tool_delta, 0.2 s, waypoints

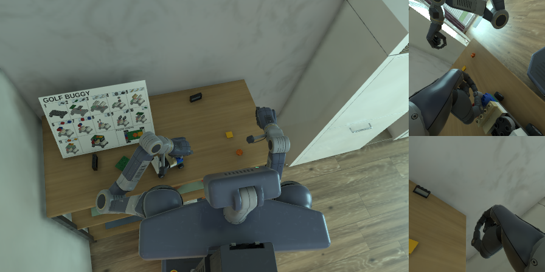R 338 1117 705, -3 87 50, -14 -50 86, 0, tips 17 40 106, 19 51 107, 7 44 67, -10 42 60, -22 40 55. L -1 1182 531, -1 98 18, -98 3 -21, 3, tips 18 -34 106, 18 -59 108, 7 -45 63, -10 -42 56, -22 -42 51. Base. Camera 1268, 8 88 47, 100 -9 0

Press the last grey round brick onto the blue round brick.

R500500500500500500500t501501499i501498499m500500500r500500500l501500500 L500500506502499500497t500492497i502511494m500500501r500499500l501500500 B500500500
